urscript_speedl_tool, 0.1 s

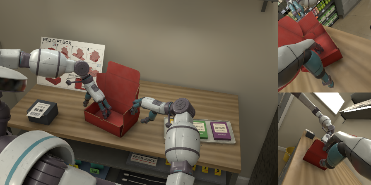R 17 931 1086, -46 84 28, -71 -54 45, 39, tips 21 28 153, 30 88 154, 6 86 154. L -221 1030 1246, -7 100 6, -84 -9 53, 119, tips 21 17 151, 30 -133 152, 7 -129 153. Base. Camera 1057, 1 59 81, 100 -2 0

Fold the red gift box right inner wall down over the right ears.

speedl(in_tool([-0.002, 0.075, 0.072, 0.12, 0.01, 0.01]), a=5) # right
rq_move(166) # right
set_thumb([0.000, 0.000, 0.000]) # right
set_index([0.000, 0.000, 0.000]) # right
set_middle([-0.002, 0.013, -0.002]) # right
speedl(in_tool([0.000, 0.000, 0.000, 0.00, 0.00, 0.00]), a=5) # left
rq_move(0) # left
set_thumb([0.000, 0.000, 0.000]) # left
set_index([0.000, 0.000, 0.000]) # left
set_middle([0.000, 0.000, 0.000]) # left
set_base([0.000, 0.000, 0.00])
